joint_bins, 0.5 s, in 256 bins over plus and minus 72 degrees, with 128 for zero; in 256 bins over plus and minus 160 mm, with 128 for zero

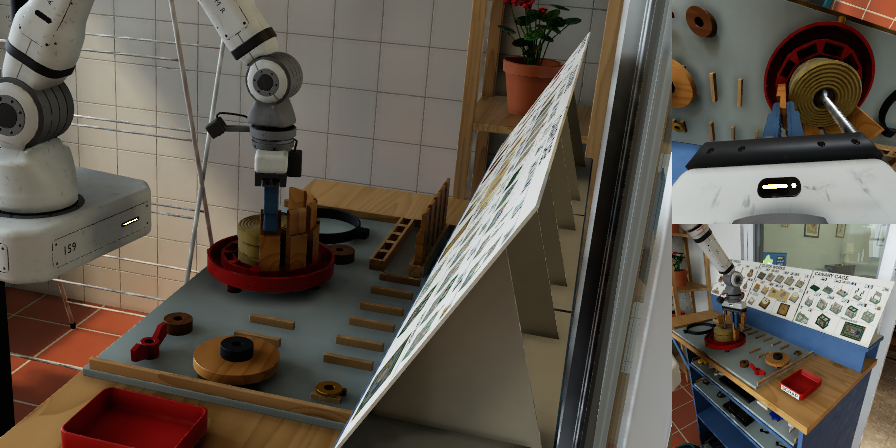R joints -9 19 124 0 37 -18, 476 68 139, 1 0 -100, -45 89 0, 7. Torso joints 549. Base. Camera 1111 -1098 604, -39 86 -33, 90 43 6

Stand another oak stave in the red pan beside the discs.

128 128 128 128 128 128 51 128 128 128 128
